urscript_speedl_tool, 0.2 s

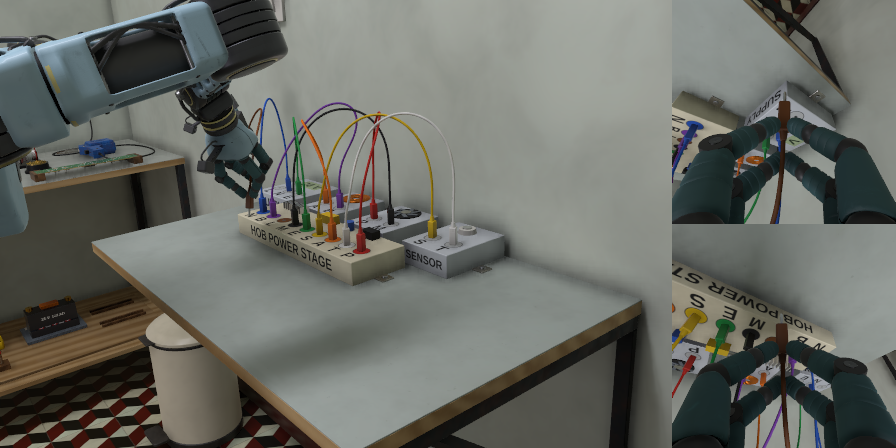R -170 272 1112, 21 88 44, -91 1 41, 5, tips 18 -12 130, 19 9 130, -19 5 128, -19 -5 128. L -222 272 1411, 48 87 -9, 22 -2 98, 4, tips 18 10 130, 19 -11 130, -19 -5 128, -19 5 128. Base. Camera 1199, -2 30 95, 100 7 0

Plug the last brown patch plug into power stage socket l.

speedl(in_tool([-0.053, -0.030, 0.060, 0.16, -0.38, 0.25]), a=5) # right
rq_move(255) # right
set_thumb([0.000, 0.012, -0.004]) # right
set_index([0.000, -0.014, -0.010]) # right
set_middle([0.000, -0.008, -0.009]) # right
set_ring([0.000, 0.008, -0.009]) # right
speedl(in_tool([-0.047, 0.017, 0.057, -0.26, -0.38, -0.51]), a=5) # left
rq_move(255) # left
set_thumb([0.000, 0.000, 0.000]) # left
set_index([0.000, 0.000, 0.000]) # left
set_middle([0.000, 0.000, 0.000]) # left
set_ring([0.000, 0.000, 0.000]) # left
set_base([0.000, 0.000, 0.00])
